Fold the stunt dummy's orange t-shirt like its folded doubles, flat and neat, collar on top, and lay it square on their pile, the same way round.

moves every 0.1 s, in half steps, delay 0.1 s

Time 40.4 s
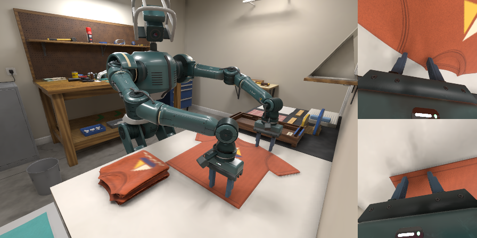C520 R536604360501600500428500569050e466538388 L604604431500600499428501569051e574524496

R500506500 L500506500
R500508500 L500506500
R502506501 L500506500
R502506501 L500506500
R500506500 L498508499
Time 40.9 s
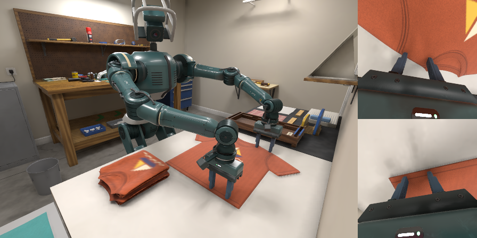C520 R536605360501600500428500569050e467539388 L604605431500600499428500569051e573525495

R498506499 L498508499
R498506499 L500506500
R500508500 L500508500
R500508500500500500495 L500508500500500500494
hold
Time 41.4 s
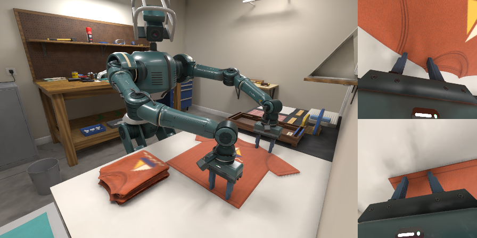C520 R536606360501600500428501569050e467539388 L604606431500600499428501569051e573526495

hold
hold
R501508498499500502495 L500508500501500498496
hold
L501506498500500500500
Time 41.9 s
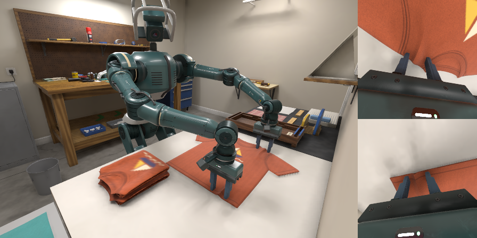C520 R536606360500600499428501569041e467539389 L604606431501600500428501569041e573526495

hold
R500508500500500500496 L500508500500500500495
hold
R498506499
hold
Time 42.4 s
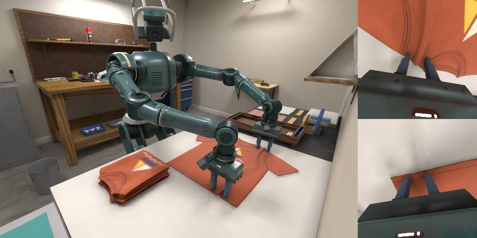C520 R536606360500600499428501569037e467539389 L604606431501600500428501569036e573526495

R498508499502500501496 L502506501500500500496
hold
R500508500500500500495 L503508499500500500496
hold
hold
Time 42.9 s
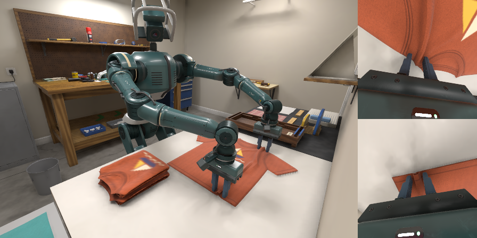C520 R536606360501600499428501569028e467539389 L604606430500600500428501569029e573526495

hold
R498508499500500500496 L502508501500500500495
hold
hold
hold
R499508497502500501495 L502506501500500500496
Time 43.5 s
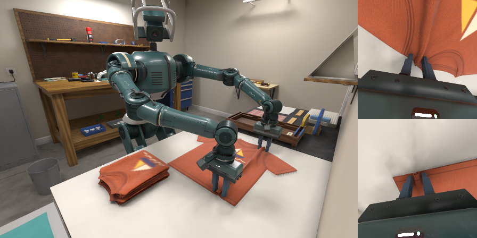C520 R536606360501600499428501569025e467540388 L604606431500600499428501569024e573526495

hold
R500508500500500500496 L502508501501500498495
hold
hold
hold
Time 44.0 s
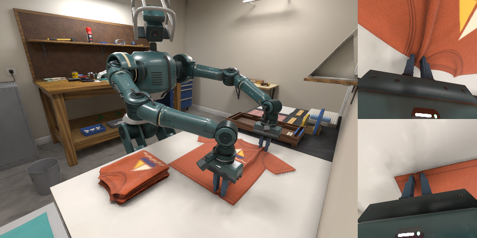C520 R536606360501600500428501569017e467539388 L604606431501600500428501569016e573526495

R500508500502500501495 L500508500500500500496
hold
R500508500500502500496 L502508501500500500497
hold
R498508499500500500497 L500508500502500501497
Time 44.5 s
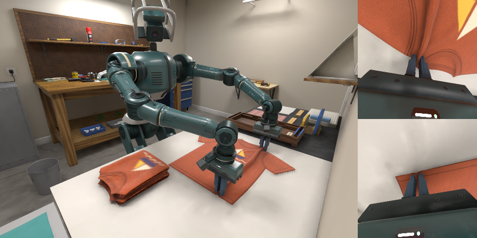C520 R536606360501600500428501570008e467539389 L604606431501600499428501569009e573526495

hold
R498510499 L500508500500500500500
hold
hold
R498508499 L500508500500500500490
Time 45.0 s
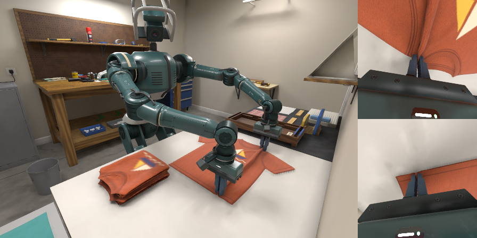C520 R536606360501600500428501569004e467540388 L604606431501600499428501569005e573526495

hold
hold
hold
hold
hold
hold
hold
R498510499
hold
R498508499
hold
L500510500
hold
L500508500
hold
R498510499
hold
R498508499
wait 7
R498510499
hold
R498508499
hold
hold
hold
hold
hold
hold
R498510499
hold
R498508499
hold
hold
hold
hold
hold
hold
R498510499
hold
R498508499
hold
hold
hold
hold
hold
hold
R498504499 L500504500
R498498499501500503500 L500498500
R497484501 L500484500
R499470502 L501470503
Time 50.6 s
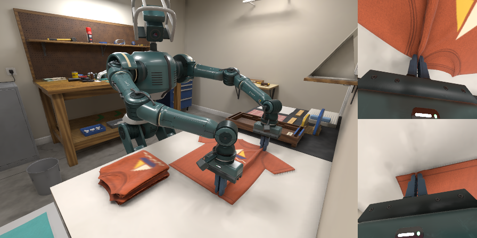C520 R536606360501600500428501569004e467539388 L604605431501600500428501569004e573526495

R497462501 L500462504502500501500
R496462502 L498462503
R497460501 L497462501
R499460502 L499460502
R499462502 L499462502
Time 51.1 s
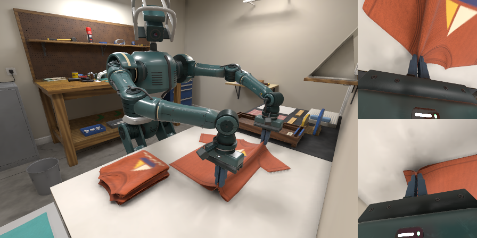C520 R535596361500600500428500569004e464535386 L603596431500600500428500569004e575520498

R497462501 L499462502
R497462501501500503500 L498462503
R496460502 L498460503
R498462503 L499464502
R497466501 L499466502
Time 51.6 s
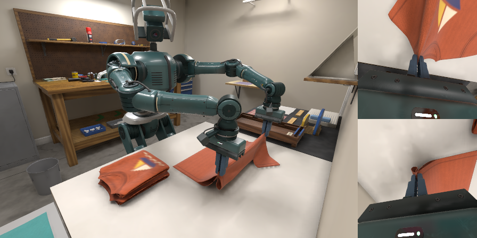C520 R535586361499600500428499569004e464530384 L603586432500600500428500569004e576514500

R500476500 L499476502
R499486502 L502484501
R500494500 L500494500
hold
R500500500
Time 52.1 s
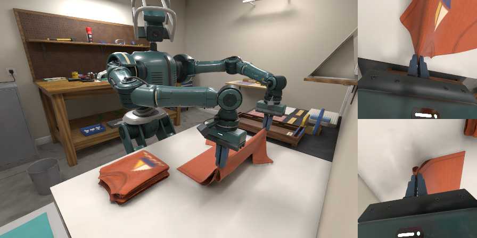C520 R534580361499600500428499569004e463528384 L603580432500600500428500569004e577511501

hold
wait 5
R501494498 L503494499
R502486497498500499500 L504488498
R505476496498500496500 L505476496497500498500
R506468494496500495500 L506466494
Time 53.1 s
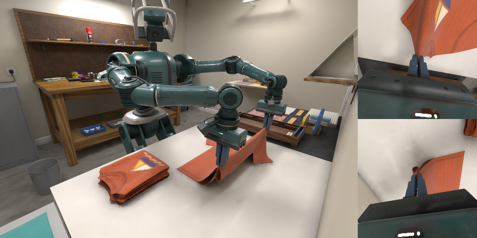C520 R535579361499600500428500569004e463527384 L603579432500600500428500569004e576510501

R507460492496500495500 L509460493496500495500
R508458491496500495500 L510460492496500495500
R508458491496500495500 L510458492496500495500
R508458491495500497500 L508458491496500495500
R508458491495500497500 L510458492496500495500
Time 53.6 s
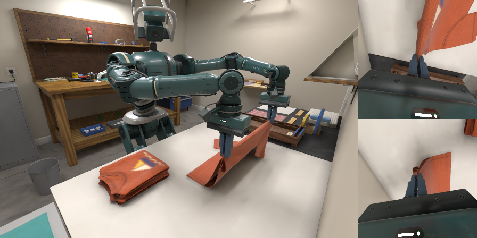C520 R537568359504600496428505569004e463523383 L605568430504600497428505569004e576505502

R508458491496500495500 L510458492495500497500
R508458491496500495500 L510458492495500497500
R507458492496500495500 L510458492496500495500
R509460493496500495500 L510460492496500495500
R507464492 L507464492498500496500
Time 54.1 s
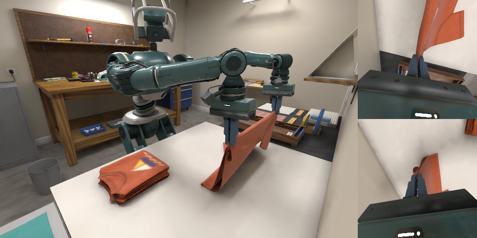C520 R539557357508599492429511569004e464517384 L608557428507599492428511569004e575501501

R506472494497500498500 L506472494498500496500
R502482497 L504482498
R501492498
R501498498
hold
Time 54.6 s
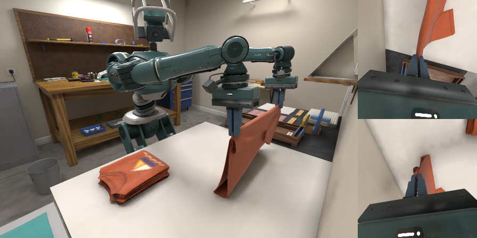C520 R540550355510599490429514569004e465513385 L609551427510599491429514569004e574498501

hold
hold
R500498500 L500498500e498492499
R500492500e498494499 L501492498e497486498
R500478500e498482499 L501476498e498476499
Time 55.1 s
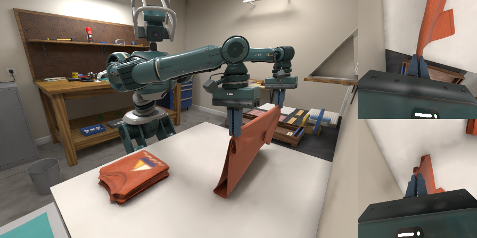C520 R540550355510599490429514569004e466513385 L609551427510599491429513569004e574498501

R500464500e498466499 L500464500e501464503
R500452500e498454499 L501452503e501452503
R500444500e500448500 L501444503e499448502
R500444500e500448500 L500444500e498450499
R500450500e500452500 L500448500e498452499
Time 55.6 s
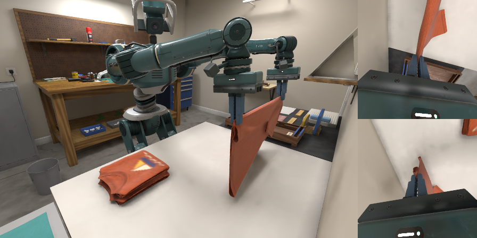C520 R540540355510599490429514569004e466504385 L609540427510599491429513569004e573488501

R500456500e498456499 L500456500e500456500
R500458500e498456499 L500458500e500456500
R500458500e498458499 L500460500e500458500
R500458500e498458499 L500458500e500458500
R500458500e498458499 L500458500e500458500
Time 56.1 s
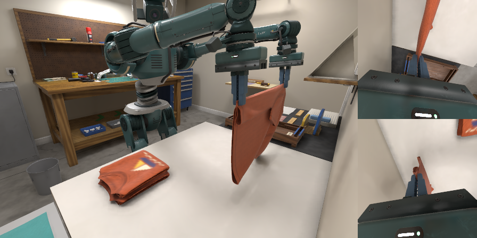C520 R540527355510599490429514569004e466491385 L609527426510599491429513569004e573475500

R500462500e498460499 L500462500e502458501
R498474499e497470498 L500474500e503466502
L500490500e502484501
hold
hold
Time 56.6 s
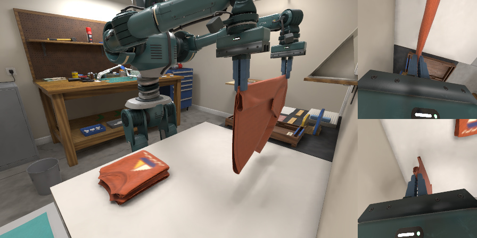C520 R540519355510599490429514569004e465483385 L609520426510599491429514569004e574466501

hold
hold
R500498500
hold
hold
hold
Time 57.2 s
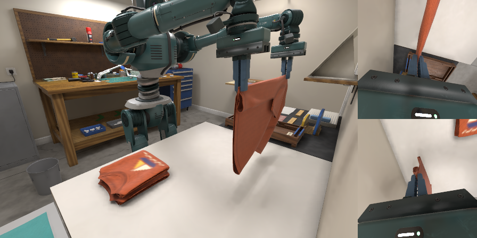C520 R540519355510599490429514569004e466483385 L609520426510599491429513569004e574466501

hold
hold
R499500502
R498502503 L499502502
R495504504 L497504505
R494506506 L495506509
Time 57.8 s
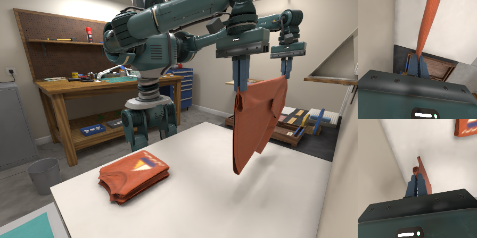C520 R540520356510599490429514569004e465483384 L609520427510599491429513569004e574466501

R492508509 L493508512
R490510513 L490510513
R489514514 L489512514
R486516515 L487514518
R484518519 L485518521
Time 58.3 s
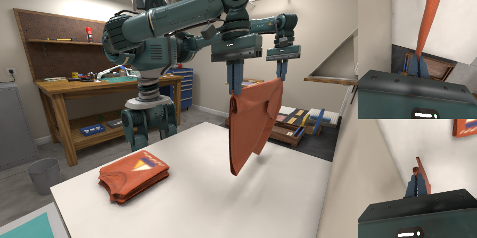C520 R537523359510599490429514569004e461485382 L606523430510599491429514569004e576466506

R482520522 L482520522
R480524526500498500500 L479524525
R478526526 L478526526498500499500
R474528524 L478528526
R474530524 L475528527
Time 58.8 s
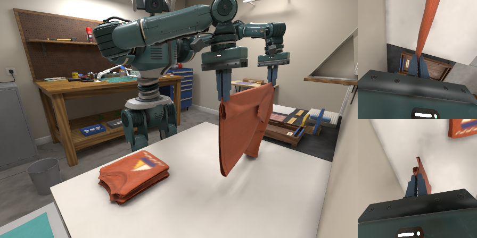C520 R532529365510599490428514568004e454490380 L601529436510599490429514569004e579466514

R474532524 L473530526
R474532524 L474532524
R474532524 L476534525
R476532525 L475534527e505500519
R476534525 L476532525
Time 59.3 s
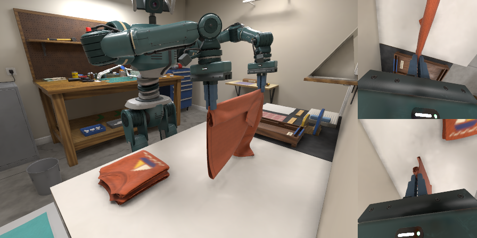C520 R525538372510599490428514568004e446495378 L594538443510599490429514569004e581467521

R474534524 L474532524
R475534523 L474534524
R477534524 L476534525
R476534525 L477534524
R474534524 L476534525
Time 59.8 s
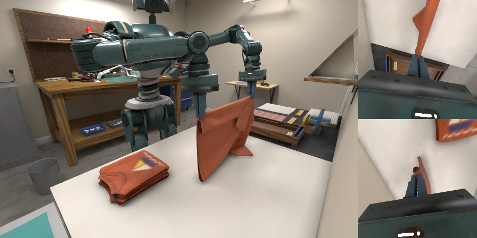C520 R518547378510599491428514568004e438499377 L587547450510599490429514569004e583469526

R477534524 L476534525
R477534524 L476534525
R477534524 L477534524
R475534523498500499500 L477534524
R477534524 L477534524
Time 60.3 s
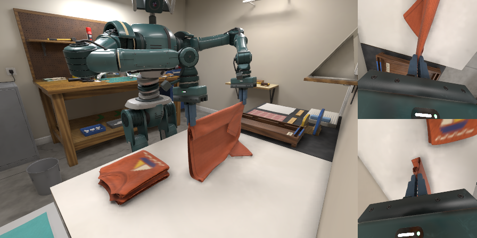C520 R512556385510599491428514568004e432503377 L580556456510599490429514569004e584472530

R475536523 L477536524
R477536524 L477536524
R477536524 L477536524498500499500e505528512
R477536524 L477536524e505530515
R477536524 L477536524
